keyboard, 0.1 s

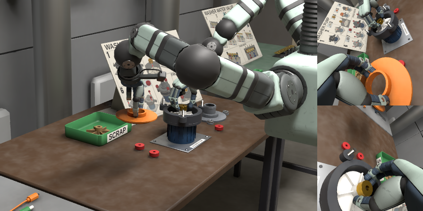R 98 524 1586, 2 100 1, -93 2 -38, 32, tips 14 17 105, 20 63 105, 5 61 105, -9 34 49. L -43 466 1359, 1 100 0, -7 0 -100, 45, tips 13 -9 105, 20 -67 106, 5 -68 105, -9 -36 47. Base. Camera 643, 1 32 95, 100 -3 0

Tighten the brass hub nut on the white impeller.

R> a1 w1 q13 index 0 -1 0 ring 0 -1 1 L> w1 x15
